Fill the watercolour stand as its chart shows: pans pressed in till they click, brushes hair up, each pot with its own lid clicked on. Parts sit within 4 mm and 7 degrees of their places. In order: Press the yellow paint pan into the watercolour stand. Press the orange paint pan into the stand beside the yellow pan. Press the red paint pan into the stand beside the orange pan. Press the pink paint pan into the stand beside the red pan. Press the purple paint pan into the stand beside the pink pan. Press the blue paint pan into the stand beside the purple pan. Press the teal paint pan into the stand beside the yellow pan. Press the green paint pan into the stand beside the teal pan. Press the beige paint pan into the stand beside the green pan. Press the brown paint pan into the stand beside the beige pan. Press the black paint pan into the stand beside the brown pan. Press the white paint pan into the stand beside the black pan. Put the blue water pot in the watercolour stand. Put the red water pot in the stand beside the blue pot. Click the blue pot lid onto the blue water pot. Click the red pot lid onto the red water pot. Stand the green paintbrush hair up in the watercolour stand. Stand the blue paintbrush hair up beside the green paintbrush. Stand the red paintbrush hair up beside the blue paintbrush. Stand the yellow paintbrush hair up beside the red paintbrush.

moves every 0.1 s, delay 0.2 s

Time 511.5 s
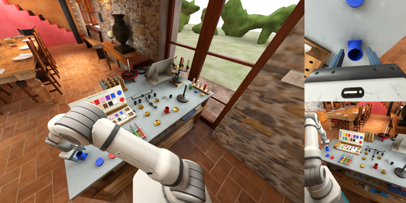C543 R384677311500600500483500401062e454560293

R500499500500500500460
R500500500500500500460
R500500500500500500490
R500500500500500500490
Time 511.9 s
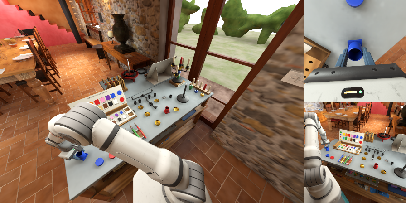C543 R384677311500600500483500401039e454560292

R500500500500500500490
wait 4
R500486500
R501472501
R504459506500503501500
R509455514500506500500
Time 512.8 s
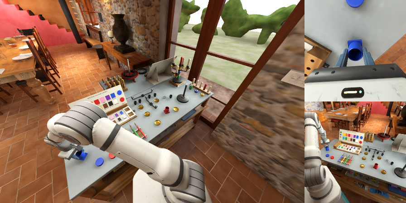C543 R384672311500600500483500401039e456557292

R515460527500508500500
R520470537500509500500
R524483544500509500500
R526490546500509499500
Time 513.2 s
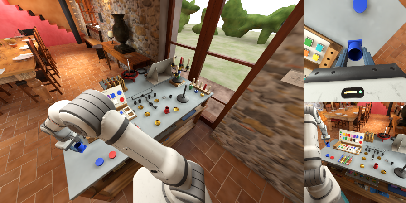C543 R389657321499600500473500404039e464548295

R527497547500509499500
R526501548501509500500
R526504548501509500500
R526504548500509500500
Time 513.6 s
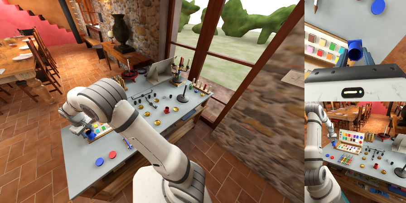C543 R400655340500600500461500408039e470546304

R527505548500510500500
R527506548500510500500
R526506547501509500500
R526506547501509500500
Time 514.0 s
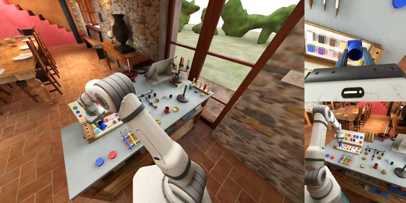C543 R410657360500600499449499414039e475548314

R526505547501509500500
R527505547500509500500
R526505548500509500500
R526507548500509500500
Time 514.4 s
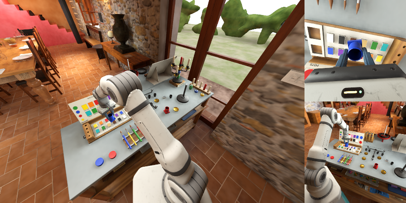C543 R421659380499600500438500421039e479552324

R526506547501509500500
R527506547501509500500
R527507547500509500500
R525510545500509499500
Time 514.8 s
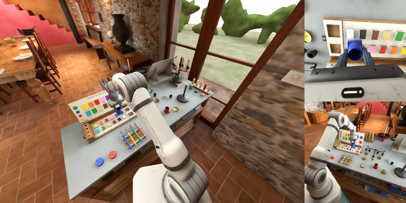C543 R431662399499600500429500430039e483559335

R518512533500507500500
R510511519501505500500
R504507507
hold
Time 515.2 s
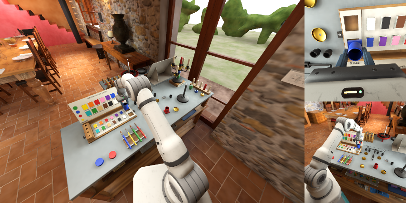C543 R439666413499600500422499437039e486567343

R500500500
hold
hold
hold
R500503500
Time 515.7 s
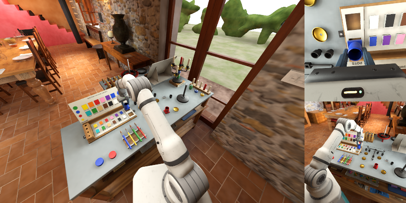C543 R439667414500600500422500438039e486567344

R500507500500501500500
R500510499
R500510499
R500510499
R500510500
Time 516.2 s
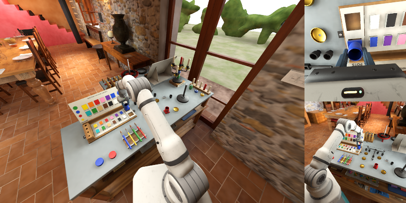C543 R439670414500600500421500439039e485569345

R500508500
R500505500
R500502500
hold
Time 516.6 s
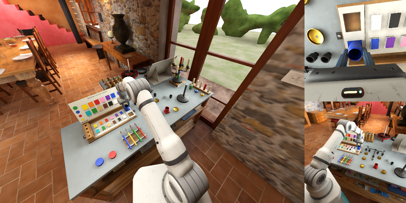C543 R439674414500600500421500439039e485571345

hold
R500501500500500500515
hold
hold
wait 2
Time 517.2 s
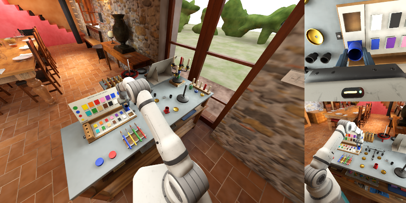C543 R439674414500600500421500439046e485571346

hold
hold
hold
R500486500
R502472500
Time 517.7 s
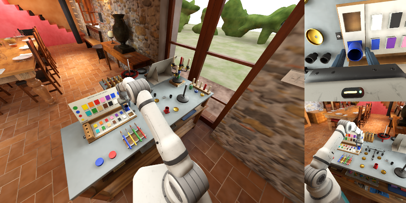C543 R439674414500600500421500439054e485571346

R508458499500501500500
R517456499500503500508
R530462499500504500500
R543473498500504500500
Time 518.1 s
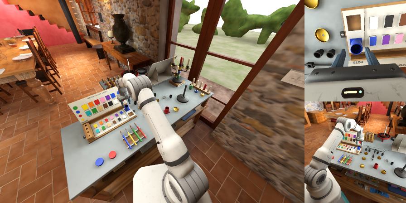C543 R442660414500600500420500440054e489563342

R551485498500504500500
R554494499499504500500
R554501499499504499500
R555505498500504499500
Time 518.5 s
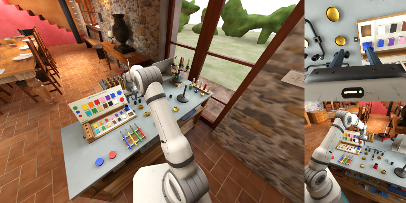C543 R462652414499600500417499445062e500552339

R554507498500504500500
R554508498500504500500
R554509499500504499500
R554509498500504499500
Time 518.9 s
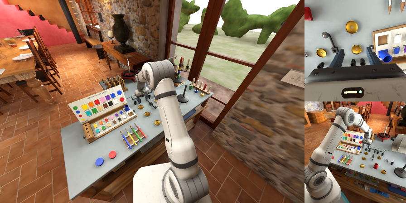C543 R484655413499600500414499450062e511547339

R554509498500504500500
R554509498500504500500
R554509498500504499500
R554510498500504499500
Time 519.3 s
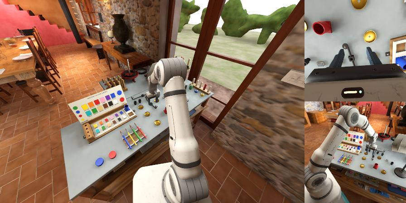C543 R506659413499600500411500455062e521545339

R553511498499504500500
R550513499500504500500
R537514499500503499500
R522513499500502499500
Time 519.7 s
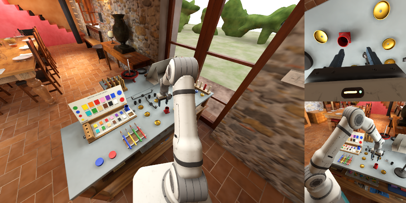C543 R528664413499600500408499460062e531545341

R508508500
hold
hold
hold
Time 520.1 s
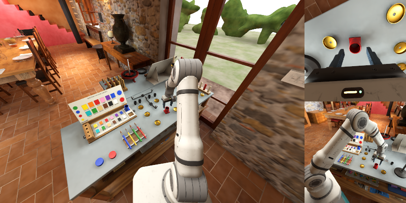C543 R534667413500600500408500462062e534547343

R500506500
R500512500500501500500
R500519501
R500521501
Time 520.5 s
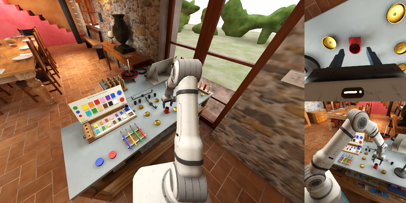C543 R534670413500600500407500462062e534548344

R500518500
R500512500
hold
R500502500
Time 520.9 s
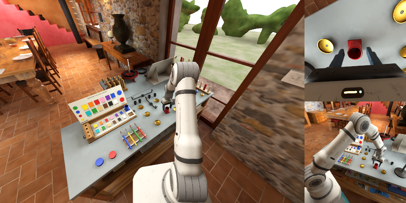C543 R534677413500600500407500462062e534552347

hold
R500500500500500500460
R500499500500500500460
R500499500500500500460
R500499500500500500460
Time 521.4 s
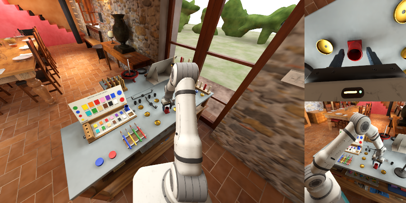C543 R534677413500600500407500462055e534552348

R500500500500500500460
hold
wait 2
R500487500
R499472500
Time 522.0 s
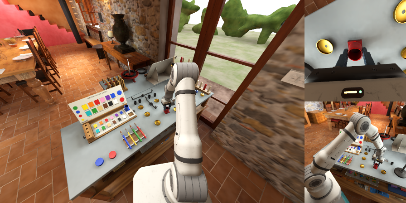C543 R534677413500600500407500463039e534552348

R494458498500498500500
R485454497500497500500
R470460496500496500500
R458470494500496500500
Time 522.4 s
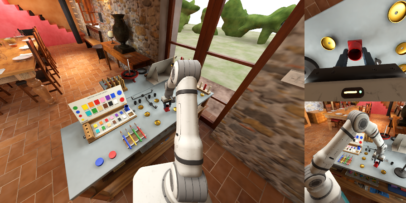C543 R532665413500600500408500461039e533545341

R449484493500495500500
R446493492500495500500
R446501492500495501500
R446505492500495501500
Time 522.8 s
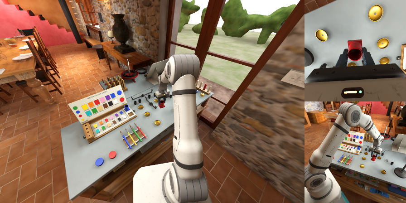C543 R514655410501600500411501455039e524540335

R446507493500495501500
R445507493500495500500
R445508492500495500500
R446509492500495500500
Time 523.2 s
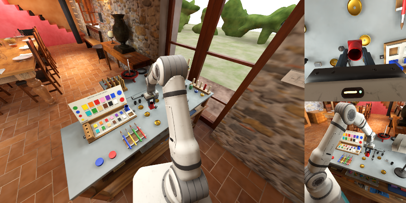C543 R495656407500600500414500450039e516542335

R446508493500495501500
R446508492500495501500
R446509492500495501500
R449512492500495500500
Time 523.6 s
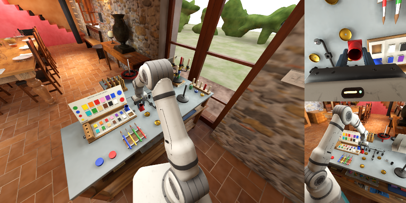C543 R470660403500600500418500443039e501547335

R463513495500496500500
R478513497
R492508499500499501500
hold
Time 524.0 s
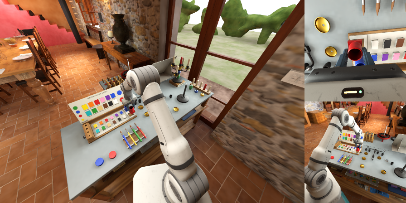C543 R453664400501600500421501438039e493552336

hold
hold
R500504500
R500508500
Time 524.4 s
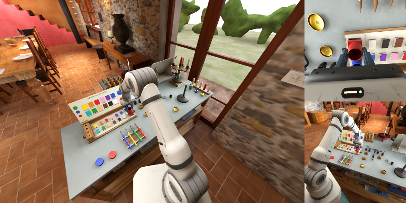C543 R450667400500600500422500437039e492553336

R500511500
R500511500
R500510500
R500510500
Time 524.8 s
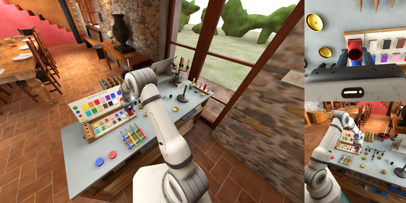C543 R451669400500600500422500438039e491555337

R500508500
R500505500
R500502500
hold
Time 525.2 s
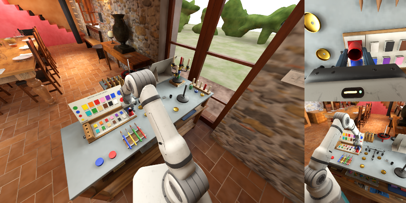C543 R451674400500600500422500438039e490557339

hold
R500501500500501500515
hold
hold
hold
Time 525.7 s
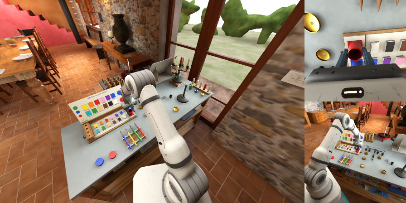C543 R450674400500600500421500438046e490557339

hold
hold
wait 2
R500485500
R500470498
